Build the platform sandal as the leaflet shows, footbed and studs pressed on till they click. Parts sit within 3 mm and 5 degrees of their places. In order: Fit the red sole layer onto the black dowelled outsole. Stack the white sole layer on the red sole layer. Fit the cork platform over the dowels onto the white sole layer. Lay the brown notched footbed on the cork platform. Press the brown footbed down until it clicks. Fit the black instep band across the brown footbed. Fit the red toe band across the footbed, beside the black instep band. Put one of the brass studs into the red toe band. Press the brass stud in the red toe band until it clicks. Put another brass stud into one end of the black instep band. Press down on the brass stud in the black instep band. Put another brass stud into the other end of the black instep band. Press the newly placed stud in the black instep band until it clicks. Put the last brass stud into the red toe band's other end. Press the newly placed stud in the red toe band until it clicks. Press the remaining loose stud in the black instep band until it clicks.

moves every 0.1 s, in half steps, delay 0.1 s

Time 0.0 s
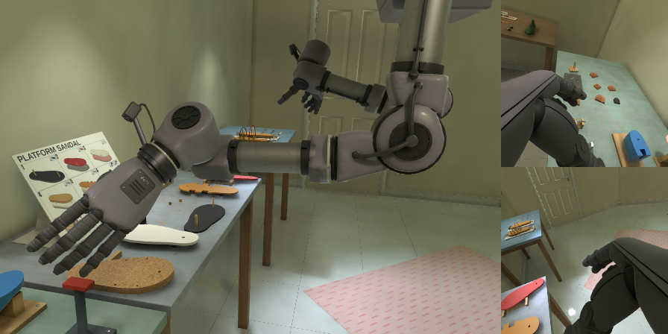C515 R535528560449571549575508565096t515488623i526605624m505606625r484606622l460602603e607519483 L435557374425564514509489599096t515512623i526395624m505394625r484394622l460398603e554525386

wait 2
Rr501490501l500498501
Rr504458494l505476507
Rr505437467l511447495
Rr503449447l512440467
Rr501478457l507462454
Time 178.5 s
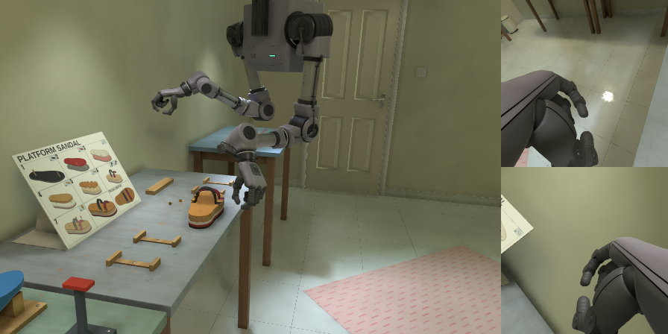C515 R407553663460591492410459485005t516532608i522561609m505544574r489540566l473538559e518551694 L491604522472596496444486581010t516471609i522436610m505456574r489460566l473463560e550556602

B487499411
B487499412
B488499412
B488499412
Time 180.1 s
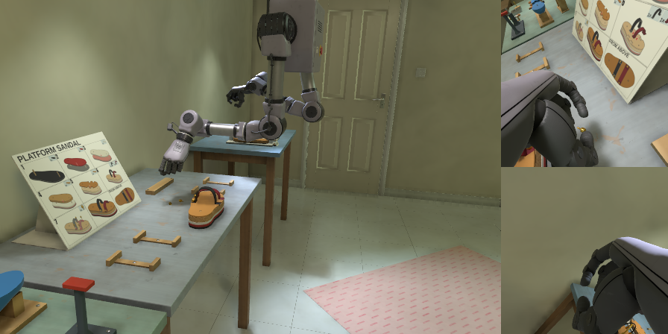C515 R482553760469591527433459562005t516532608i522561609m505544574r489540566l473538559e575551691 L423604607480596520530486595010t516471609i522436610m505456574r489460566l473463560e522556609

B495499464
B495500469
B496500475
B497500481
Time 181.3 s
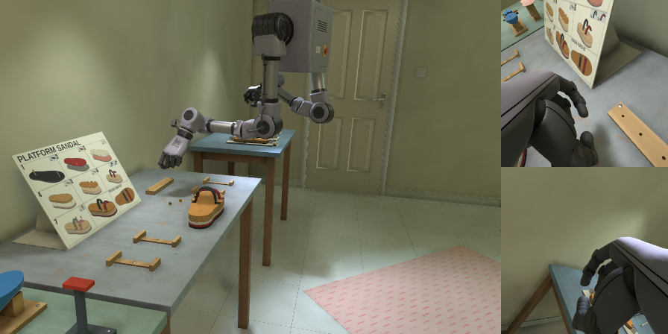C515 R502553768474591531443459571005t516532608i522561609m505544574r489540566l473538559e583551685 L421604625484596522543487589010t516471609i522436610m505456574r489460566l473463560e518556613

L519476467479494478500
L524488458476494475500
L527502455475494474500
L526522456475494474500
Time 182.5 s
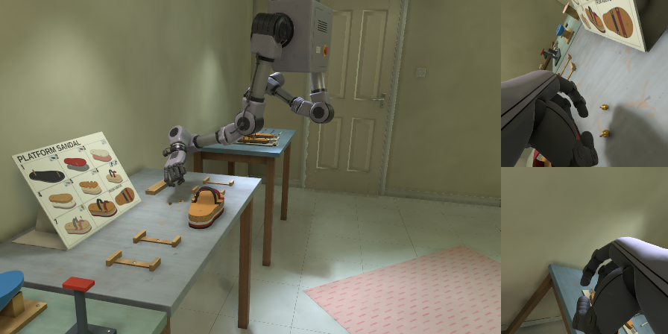C515 R502553768474591531443459571005t516532608i522561609m505544574r489540566l473538559e583551685 L433618606534590474532515594010t516471609i522436610m505456574r489460566l473463560e499554618

L512540489494500495500
L512522492498500499500
hold
hold
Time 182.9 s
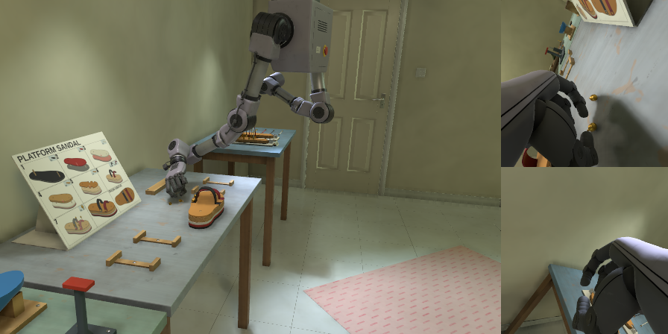C515 R502553768474591531443459571005t516532608i522561609m505544574r489540566l473538559e583551685 L435627604540586469532519593010t516471609i522436610m505456574r489460566l473463560e493552621

hold
L502506494
L503510490500502500500
L506512487
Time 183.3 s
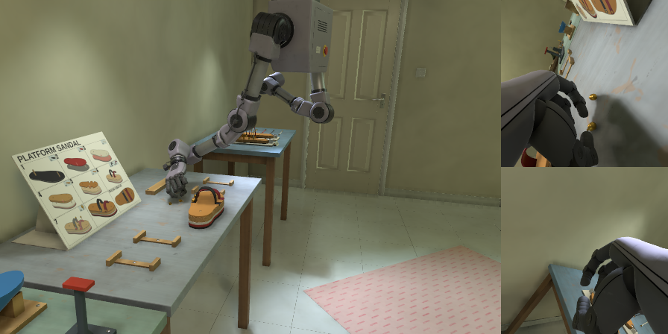C515 R502553768474591531443459571005t516532608i522561609m505544574r489540566l473538559e583551685 L435627603540586469531519593010t516471609i522436610m505456574r489460566l473463560e493552621

L508512491
L508512494
L505512497
L503508497
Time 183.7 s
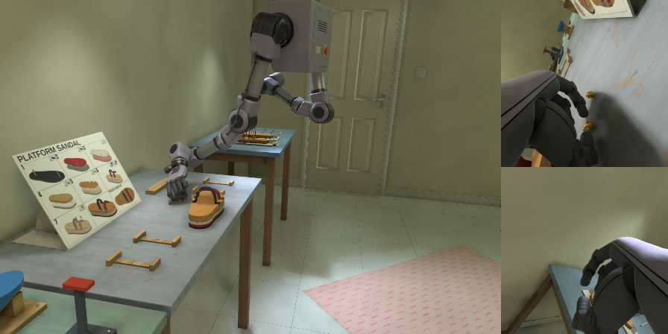C515 R502553768474591531443459571005t516532608i522561609m505544574r489540566l473538559e583551685 L437630601539586468532519593010t516471609i522436610m505456574r489460566l473463560e494552620

hold
hold
Lt501499500i500502500
Lt501496500i500505500
hold
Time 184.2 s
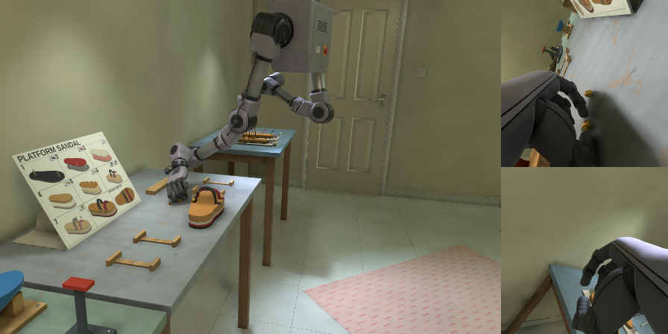C515 R502553768474591531443459571005t516532608i522561609m505544574r489540566l473538559e583551685 L437631601539586469532519593009t515471608i522437610m505456574r489460566l473463560e494552620

Lt500496500i499505500
Li499505500
Lt500498501i499505500
Lt500498501i499505500
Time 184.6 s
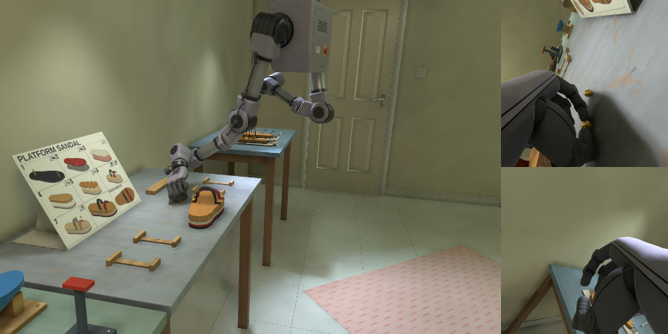C515 R502553768474591531443459571005t516532608i522561609m505544574r489540566l473538559e583551685 L437631601539586469532519593002t515466608i522443610m505456574r489460566l473463560e494552620

Lt501500500i500501499l500500499
Lt501497498i500503497m500500498r500500498l500500498
Lt502496497i500504497m500500497r500500497l500500497
L500500500t501496498m500500497r500500497
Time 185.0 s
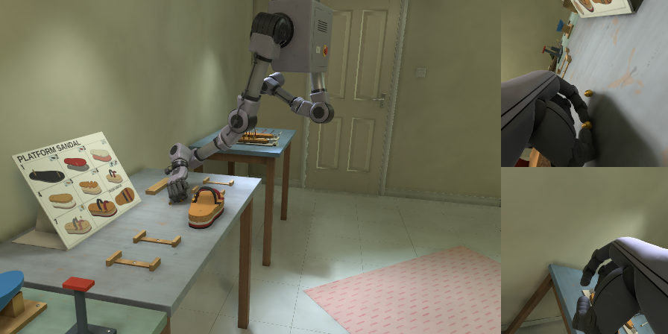C515 R502553768474591531443459571005t516532608i522561609m505544574r489540566l473538559e583551685 L437631601539586468532519593000t515466608i522445609m505456573r489460565l473463559e494552620

L500492500t501495498i500505498m500500497r500500497l500500497
L500484500t501497499i500503499m500500497r500500497
L500474500t500498499i500502499m500500497r500500497l500500498
L500466500m500500497r500499498l500499499
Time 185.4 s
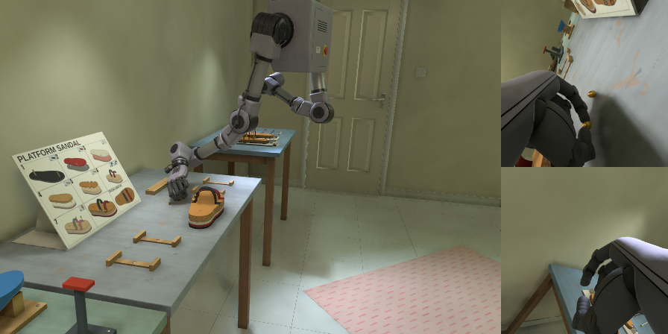C515 R502553768474591531443459571005t516532608i522561609m505544574r489540566l473538559e583551685 L437629601539586468532519593000t515466608i522446610m505456569r489460561l473463555e495553619

L500466500
L500472500
L500484500
hold
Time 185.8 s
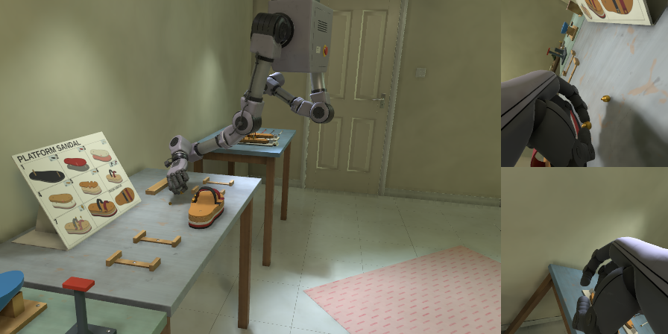C515 R502553768474591531443459571005t516532608i522561609m505544574r489540566l473538559e583551685 L437622601539587469532519593000t515466608i522446609m505456567r488459560l473462555e498554617

hold
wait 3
L499500502
hold
hold
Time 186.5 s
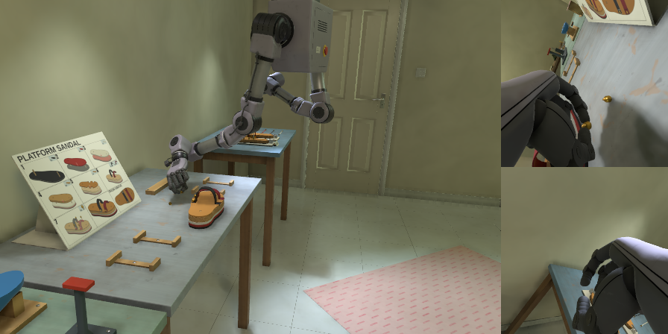C515 R502553768474591531443459571005t516532608i522561609m505544574r489540566l473538559e583551685 L437622601539586468532519593000t515466608i522446609m505456567r488459560l473462555e498554617

hold
B500500499
B497500494
B492500484
B486500472
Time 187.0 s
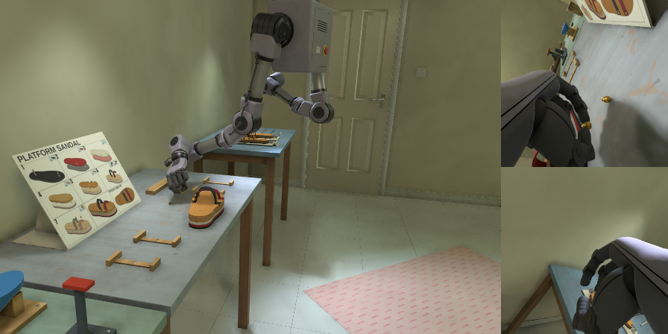C515 R503553768474591532443459572005t516532608i522561609m505544574r489540566l473538559e584551685 L436622602539586468533519592000t515466608i522446609m505456567r488459560l473462555e498554617

B480501461
B474501450
B470501441
B466502434
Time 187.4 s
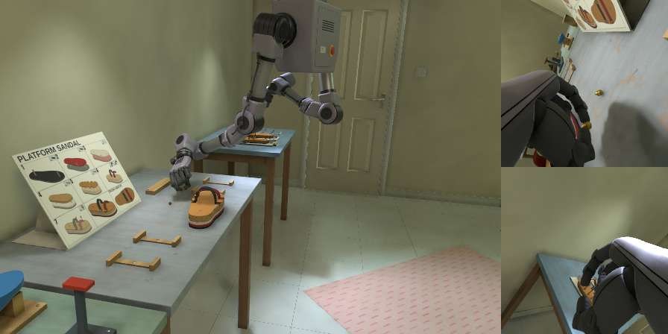C515 R518553769477591534450459576005t516532608i522561609m505544574r489540566l473538559e594551677 L438622608536586465541519589000t515466608i522446609m505456567r488459560l473462555e501554619

B463502427
B461503423
B460503421
B459503421
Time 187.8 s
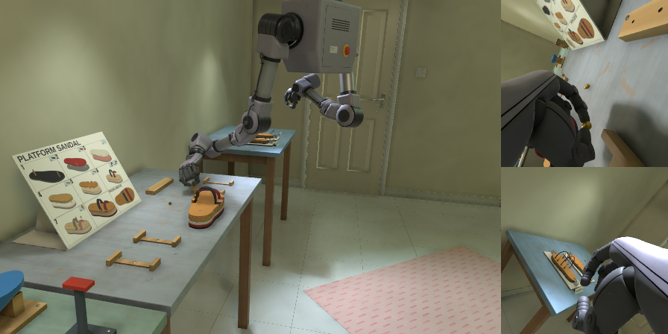C515 R560553763485591538468459586005t516532608i522561609m505544574r489540566l473538559e611551659 L445622626527586457560519578000t515466608i522446609m505456567r488459560l473462555e508554622

B459503419
B462502424
B464502428
B466502432
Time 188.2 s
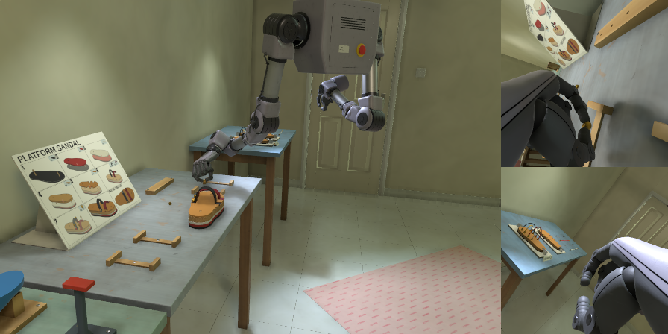C515 R599553748494591540489459591005t516532608i522561609m505544574r489540566l473538559e625551636 L456622641517586452576519562000t515466608i522446609m505456567r488459560l473462555e516554623

B470502441
L497500500 B474501450
B479501458
B485500470
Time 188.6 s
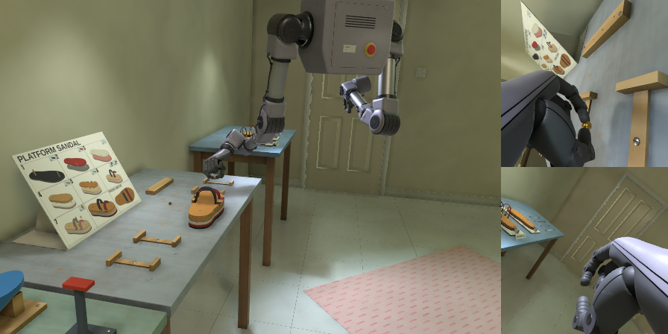C515 R626553731501591541506459591005t516532608i522561609m505544574r489540566l473538559e631551615 L466622651508586450586519547000t515466608i522446609m505456567r488459560l473462555e522554622

B491500481
hold
hold
hold
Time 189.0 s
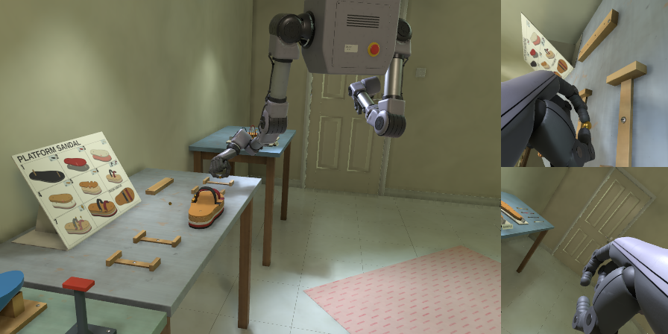C515 R635553724504591541511459591005t516532608i522561609m505544574r489540566l473538559e632551608 L470622654505586450589519541000t515466608i522446609m505456567r488459560l473462555e524554622

hold
hold
hold
hold
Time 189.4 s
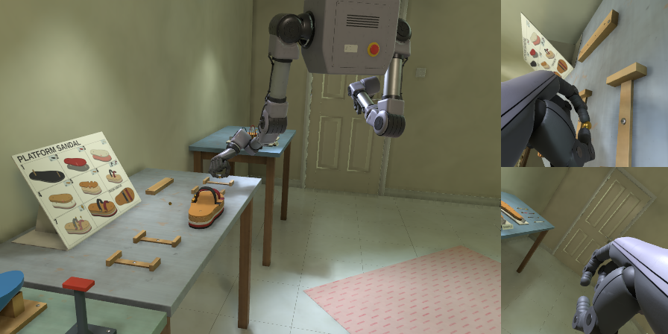C515 R635553724504591541511459591005t516532608i522561609m505544574r489540566l473538559e632551608 L470622654505586450589519542000t515466608i522446609m505456567r488459560l473462555e524554622

L501494496497504495500
L504488493490510490500
L503480487487516484500
L506474484484520479500
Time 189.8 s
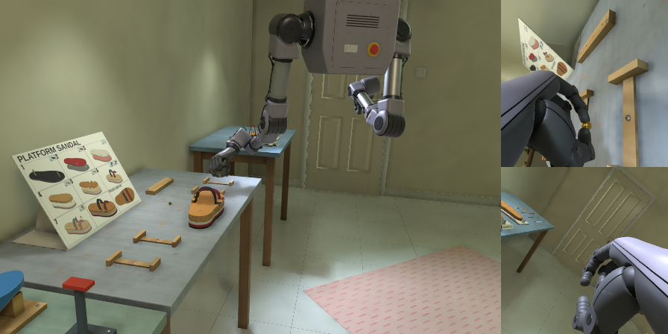C515 R635553724504591541511459591005t516532608i522561609m505544574r489540566l473538559e632551608 L470620653507584446592516536000t515466608i522446609m505456567r488459560l473462555e524554621

L505472481481522476500
L507472479479524475500
L505472481481524476500t501497499i500503499
L507472479479524478500t501496499l500499499
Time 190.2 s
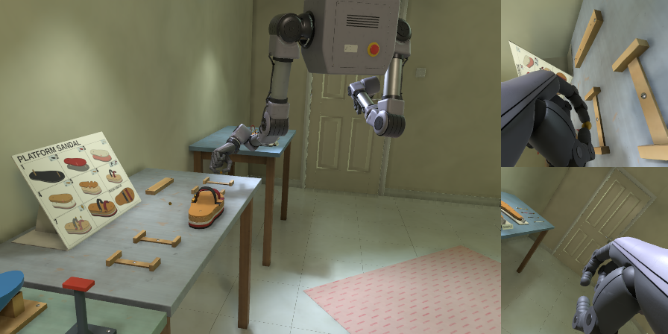C515 R635553724504591541511459591005t516532608i522561609m505544574r489540566l473538559e632551608 L471614649510574434598504519000t515466608i522446609m505456567r488459560l473462555e525555616

L506474477479522478500m500500499r500499499
L506476477481522476500i499504498m500499498r500499498l500499498
L505476475481522476500t501497499i500503498
L504476473479524475500t501498499i500502499m500499500r500501500
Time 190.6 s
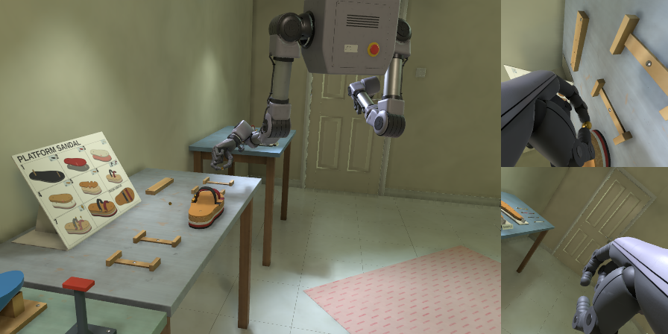C515 R635553724504591541511459591005t516532608i522561609m505544574r489540566l473538559e632551608 L472609644510564423599491505000t515465608i522446610m505456566r488458559l472461553e526555611

L506478471478524477500m500501502r500501501l500501501
L504480470479522478500r500500502
L504480470479522478500l500501502
L504480467479522475500
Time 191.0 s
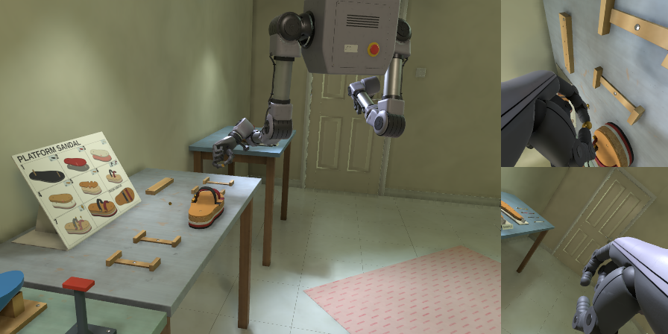C515 R635553724504591541511459591005t516532608i522561609m505544574r489540566l473538559e632551608 L473604638505550414596474491000t515466608i522445610m505456567r488459559l473461553e527556606

L504482467478522477500
L504484467478522477500
L504486467478524477500
L504486464479524475500
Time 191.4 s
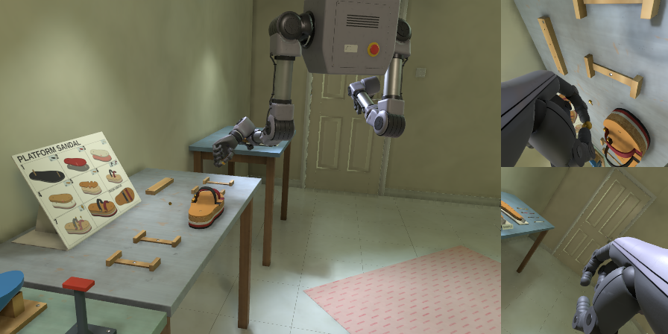C515 R635553724504591541511459591005t516532608i522561609m505544574r489540566l473538559e632551608 L474599630497534406586453480000t515466608i522445610m505456567r488458560l473462555e528556600

L504486464479522478500
L502488466479522478500
L502490466478522477500
L502490466478522477500
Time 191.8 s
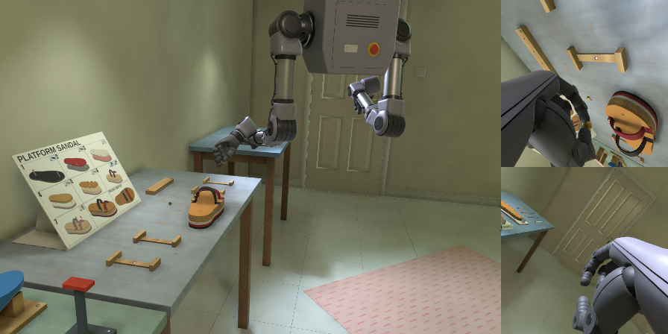C515 R635553724504591541511459591005t516532608i522561609m505544574r489540566l473538559e632551608 L474595622485520403573436475000t515466608i522445610m505456567r488458560l473462555e530555593

L502490466479522478500
L502492466479522478500
L502494463478522477500
L501494464478522477500
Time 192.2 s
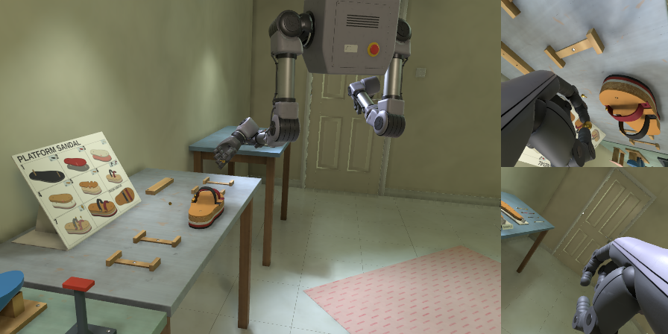C515 R635553724504591541511459591005t516532608i522561609m505544574r489540566l473538559e632551608 L474593616473510404559423475000t515466608i522445610m505456567r488458560l473462555e532554586

L501494464478522477500
L501496464479522478500
L501496464478522477500
L500496466479522478500
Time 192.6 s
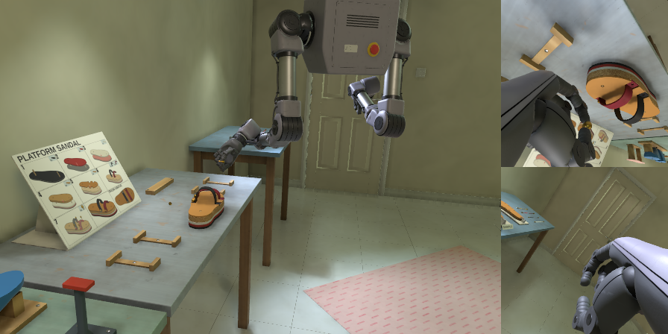C515 R635553724504591541511459591005t516532608i522561609m505544574r489540566l473538559e632551608 L473592607457500410539410482000t515466608i522445610m505456567r488458560l473462555e533552579

L500498466477522478500
L501500464477522478500
L501500467478522477500
L501500467479522478500
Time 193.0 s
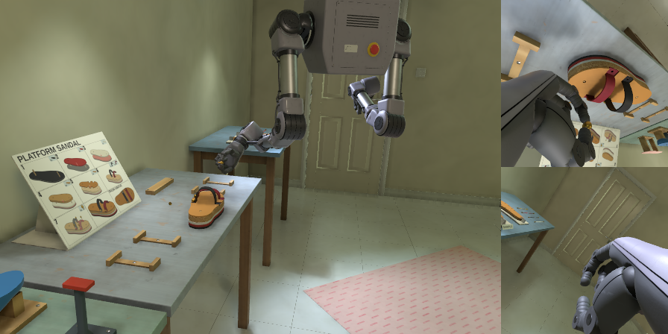C515 R635553724504591541511459591005t516532608i522561609m505544574r489540566l473538559e632551608 L473591601442494419521403493000t515466608i522445610m505456567r488458560l473462555e535550572

L500500466478522479500
L500502466477522478500
L500502469478522477500
L500504469478522477500
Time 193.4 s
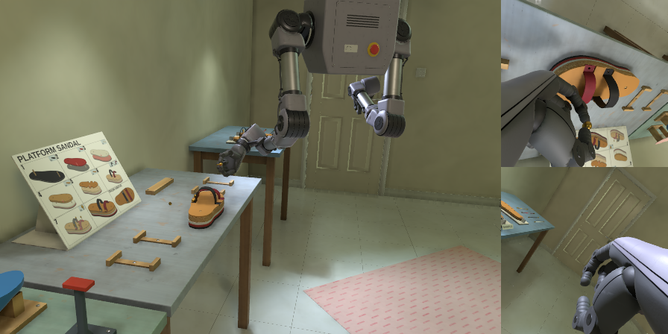C515 R635553724504591541511459591005t516532608i522561609m505544574r489540566l473538559e632551608 L472591594429492430505400507000t515466608i522445610m505456567r488458560l473462555e536547565

L500504469478522479500
L500506469478522479500
L500506472477522478500
L500506472477520478500
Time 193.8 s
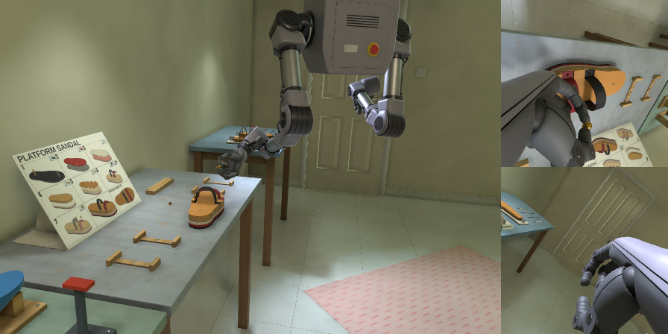C515 R635553724504591541511459591005t516532608i522561609m505544574r489540566l473538559e632551608 L472592588417494445491403524000t515466608i522445610m505456567r488458560l473462555e538543559

L500508472479522478500
L500510472479522478500
L502510473477522478500
L502510476477522478500
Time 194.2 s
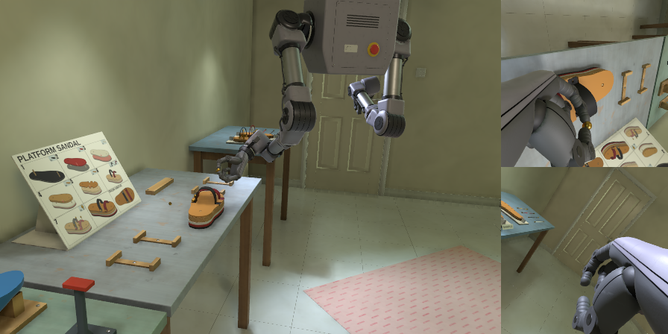C515 R635553724504591541511459591005t516532608i522561609m505544574r489540566l473538559e632551608 L471594583410499457482410539000t515466608i522445610m505456567r488458560l473462555e539539553

L501512477477522478500
L500512474477522478500
L501512477478522479500
L501514477477522478500
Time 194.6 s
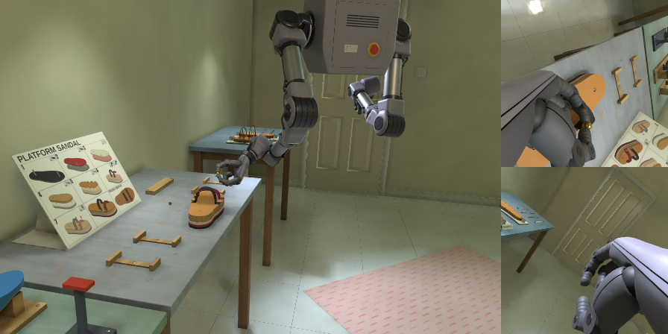C515 R635553724504591541511459591005t516532608i522561609m505544574r489540566l473538559e632551608 L471597578404509474476423559000t515466608i522445610m505456567r488458560l473462555e540536549

L501516480477522478500
L501518480477522478500
L502518481477522478500
L501518483478522479500
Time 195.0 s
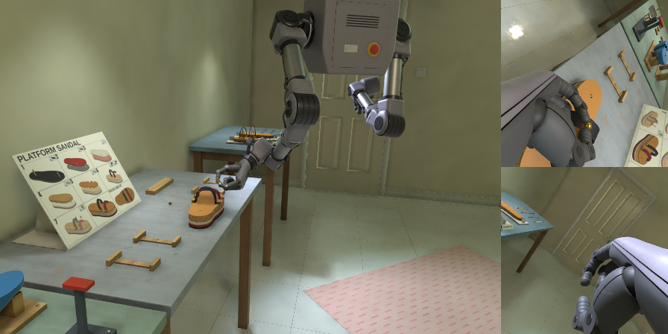C515 R635553724504591541511459591005t516532608i522561609m505544574r489540566l473538559e632551608 L471601574403521487476439575000t515466608i522445610m505456567r488458560l473462555e540533546

L503520484477522478500
L503522484477522478500
L503524490478522479500
L503524490478522479500
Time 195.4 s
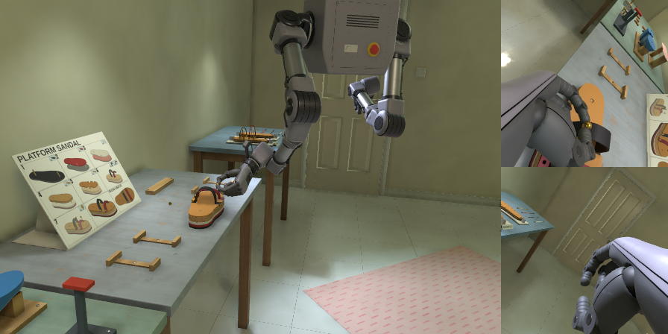C515 R635553724504591541511459591005t516532608i522561609m505544574r489540566l473538559e632551608 L472606571406534498482456588000t515466608i522445610m505456567r488458560l473462555e541531544

L505528491478522479500
L502532491477520481500
L501536496485514487500
L501538498492508494500
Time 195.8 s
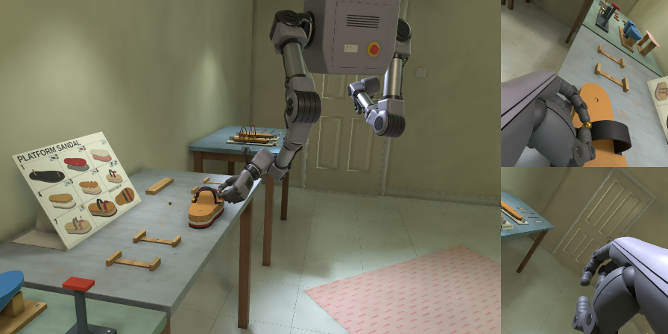C515 R635553724504591541511459591005t516532608i522561609m505544574r489540566l473538559e632551608 L473613570412547505491473596000t515466608i522445610m505456567r488458560l473462555e541531544

L502526501
L500510500500500497500
L500500500
hold
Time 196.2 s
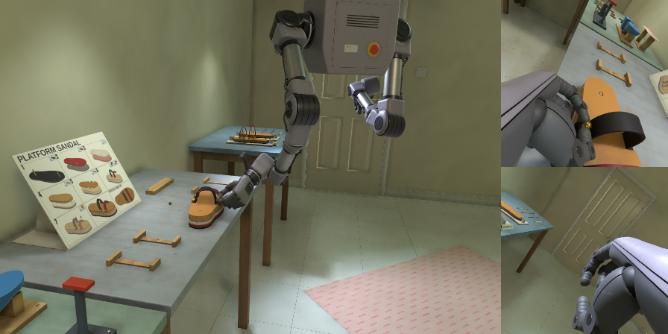C515 R635553724504591541511459591005t516532608i522561609m505544574r489540566l473538559e632551608 L473617570413549506492475597000t515466608i522445610m505456567r488458560l473462555e540533546

hold
hold
L502502501499500504500
L502506501498500506500
L502508501
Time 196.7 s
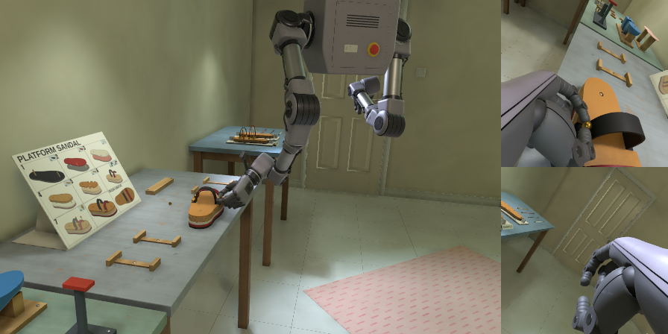C515 R635553724504591541511459591005t516532608i522561609m505544574r489540566l473538559e632551608 L473617570413549505492475597000t515466608i522445610m505456567r488458560l473462555e541533546

L500506500499500502500
L500508500
L500508500
L500506500
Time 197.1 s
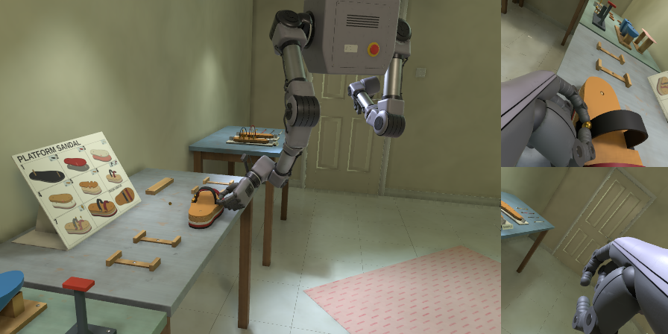C515 R635553724504591541511459591005t516532608i522561609m505544574r489540566l473538559e632551608 L473619570412547505493476597000t515466608i522445610m505456567r488458560l473462555e541535548

L500502500
Lt500498499m500500501
hold
Lt500497499i500504498r500501501
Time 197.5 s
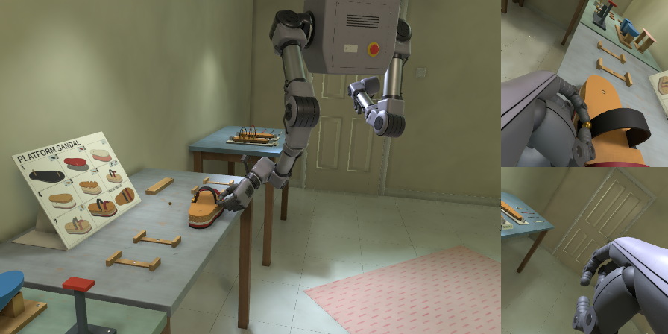C515 R635553724504591541511459591005t516532608i522561609m505544574r489540566l473538559e632551608 L473619570412547505493476597000t515466608i522445610m505456567r488458560l473462555e541535549

L500502500t501492496i500508495
L500504500m500500499r500500499
Lt501498499i500502499m500500499r500499499
Lt500501500i500499500m500500501
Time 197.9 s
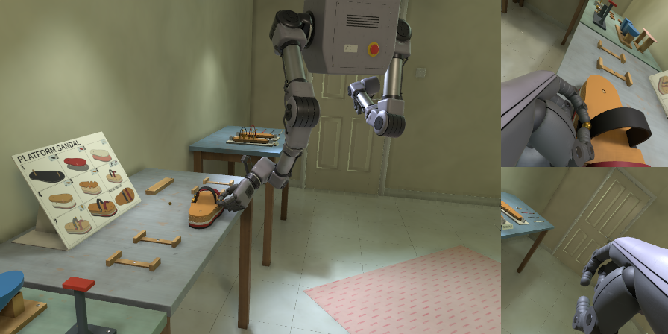C515 R635553724504591541511459591005t516532608i522561609m505544574r489540566l473538559e632551608 L473620570412547505493476597000t514465607i521446610m505456568r489459560l473462555e541535549

Li500498500m500500501
Lt500502500
Li500498500
Lt500504500i500497500
